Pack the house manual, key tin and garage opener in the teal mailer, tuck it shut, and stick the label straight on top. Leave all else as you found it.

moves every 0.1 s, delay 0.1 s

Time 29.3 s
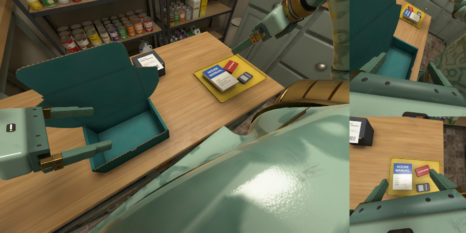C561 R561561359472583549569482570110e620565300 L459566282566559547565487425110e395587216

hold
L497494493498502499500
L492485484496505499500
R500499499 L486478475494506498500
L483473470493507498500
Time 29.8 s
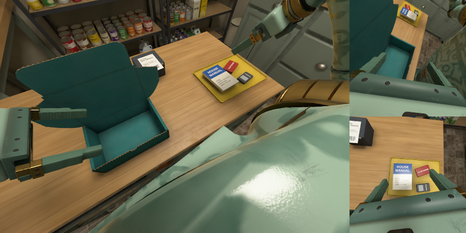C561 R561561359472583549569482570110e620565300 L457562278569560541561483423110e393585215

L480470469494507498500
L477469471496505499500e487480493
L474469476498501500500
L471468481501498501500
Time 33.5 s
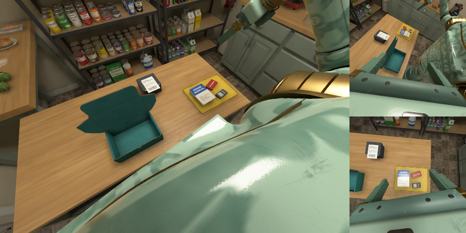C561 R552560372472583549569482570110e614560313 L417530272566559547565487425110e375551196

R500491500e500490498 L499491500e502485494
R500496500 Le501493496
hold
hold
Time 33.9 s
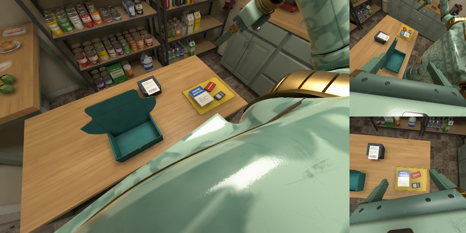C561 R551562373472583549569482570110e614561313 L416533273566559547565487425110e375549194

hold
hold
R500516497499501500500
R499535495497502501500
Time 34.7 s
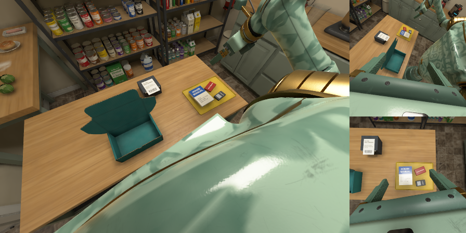C561 R551584370473585545573487567110e613572306 L416532273566559547565487425110e375549194

R498555491496504501500e486535475
R498554491496504501500e484535473
R498553492496504501500e482531474
R498554492495504501500e481528474
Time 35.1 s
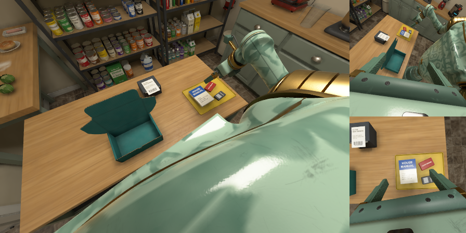C561 R550608367474587541577493563110e607588294 L416532273566559547565487425110e375549194

R497554493496504501500e480526476
R497552494496504501500e480522479
R497544496497504501500e482517484
R497533499498503501500e486512490
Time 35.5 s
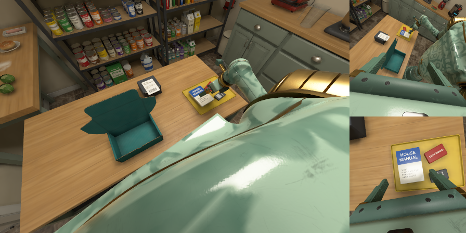C561 R549632364475590537581499559110e598599284 L416532273566559547565487425110e375549194

R498517500
hold
hold
hold
hold
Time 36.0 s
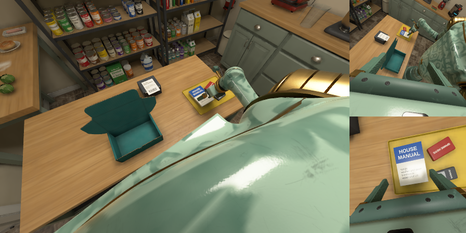C561 R548638364475590536582500557110e595603281 L416532273566559547565487425110e375549194

hold
R501499500
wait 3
R498510510500501500500
R496520519
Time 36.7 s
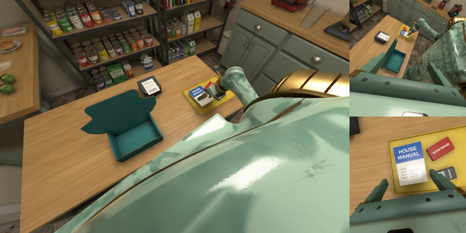C561 R548639365475590536582500557110e595603281 L416532273566559547565487425110e375549194

R495524520500501500500 L500500501
R494524517500501500500
R494522512
R495519508e498499509
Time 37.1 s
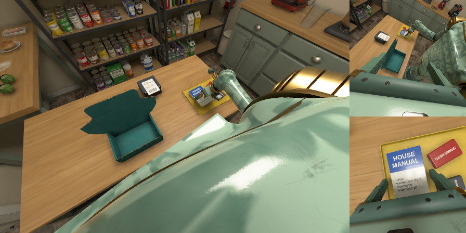C561 R545650374476590536583500556110e589605288 L416532273566559547565487425110e375549194

R497511505e503497507
R500503502e502498502
hold
hold
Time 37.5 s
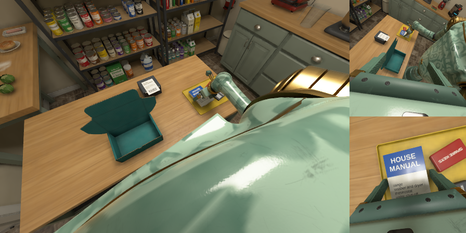C561 R545654375476590536583500556110e589605289 L416532273566559547565487425110e375549194

hold
hold
R500500500500500500478
hold
hold
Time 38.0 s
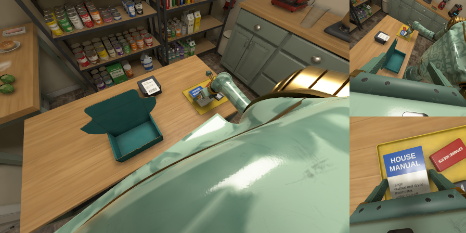C561 R545654375476590537583500556099e589605289 L416532273566559547565487425110e375549194

hold
R500492500
R500479500
R497471496500498500500
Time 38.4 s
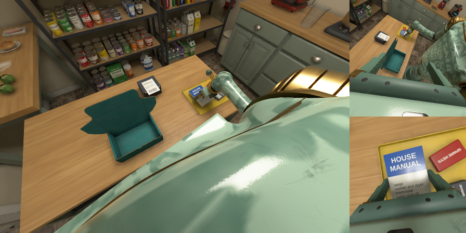C561 R545650375476590537583500555099e591604290 L416532273566559547565487425110e375549194

R491469489499492500500e511492505
R484473482499487501500e511492504
R479477476499484501500e511491503
R476482471498482501500e509492503
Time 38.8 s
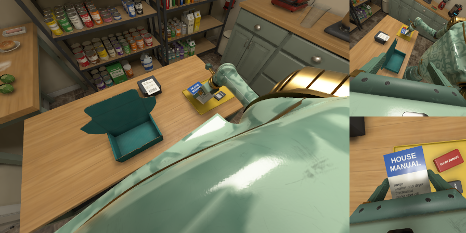C561 R540639369471590532575500566099e595601291 L416532273566559547565487425110e375549194

R473485468497481501500e506493505
R470487466497481500500e504494507
R468488465498482500500e502496508
R467489463498482501500e499498510
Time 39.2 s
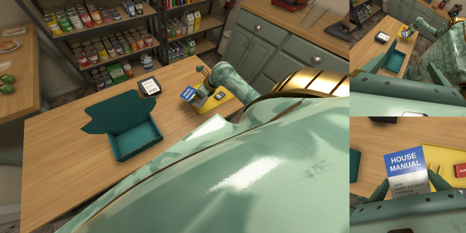C561 R526632353463591519551503586099e597598294 L416532273566559547565487425110e375549194

R466491461497481501500e496499511
R465492460498481500500e492501513
R465493460498481500500e487504514
R464494460498482501500e482508514
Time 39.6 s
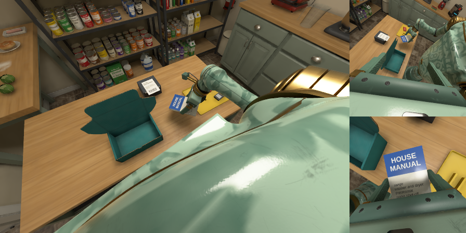C561 R513629338460591508529505596099e595598298 L416532273566559547565487425110e375549194

R462495460498482501500e477510514
R460497461499482501500e470513513
R458498464499482501500e463515511
R457500467500482501500e458515509
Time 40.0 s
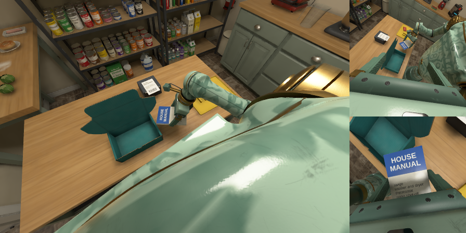C561 R496628322459591495502507600099e585602304 L416532273566559547565487425110e375549194

R456501470501483501500e455514507
R455502472502483501500e453513504
R454504474502483501500e452511500
R454506476502484502500e453508496
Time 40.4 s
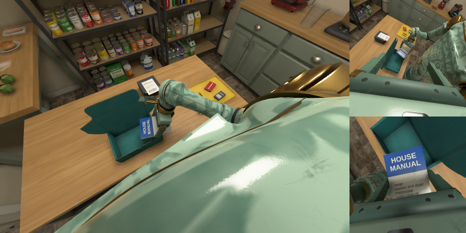C561 R474630308462591485473504596099e560609307 L416532273566559547565487425110e375549194

R454507478502483503500e455506494
R459508481502485503500e462504493
R468507486501488503500e472502493
R480505492500492503500
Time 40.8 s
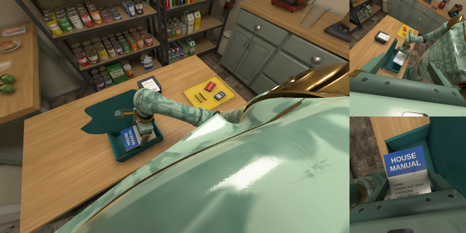C561 R458633300463591480454501589099e546611305 L416532273566559547565487425110e375549194

R492502497
hold
hold
hold
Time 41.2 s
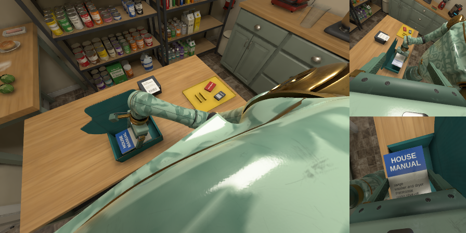C561 R454634299462590478450500586099e541611304 L416532273566559547565487425110e375549194

hold
R495505508e502489524
R491512515e505469559
R494520515e506451574
R499528510e501444566
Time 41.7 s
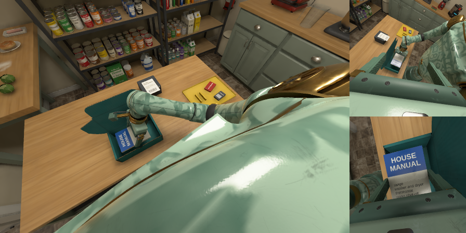C561 R451638302463590478449500586099e543599323 L416532273566559547565487425110e375549194

R502531506e492447549
R503530504e486459531
R502526503e484472518
R502521502500500500500e485481510
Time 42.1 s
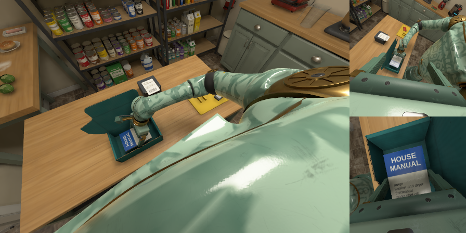C561 R451650304462590478449500586099e539584337 L416532273566559547565487425110e375549194

R501516501e488488505
R501511501e491492502
R501505500e495496501
R501501500501500500510
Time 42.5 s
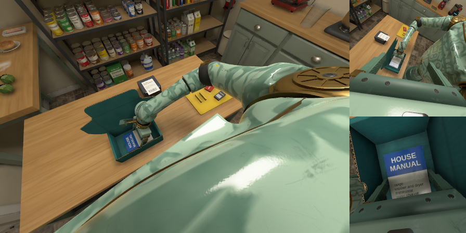C561 R451658305462590477449500586099e534578340 L416532273566559547565487425110e375549194

R500500499500500500507
hold
hold
hold
